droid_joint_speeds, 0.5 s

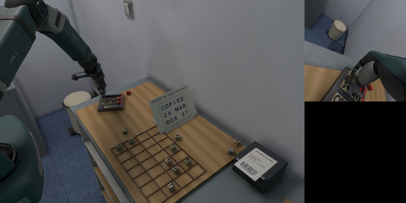R joints -45 56 87 8 -17, 499 452 54, 5 -20 -98, 50 85 -15, 8, tips 15 30 124, 15 63 125, 6 43 72. Torso joints 717. Base. Camera 207 -482 655, 43 69 -58, 82 -57 -6

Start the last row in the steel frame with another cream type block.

[0.00, -0.04, 0.18, -0.33, 0.00, 0.95, 0.000, 0.000, 0.000, 0.000, 0.000, 0.000, 0.000, 0.000, 0.000, 0.000, 0.000, 0.000, 0.000]
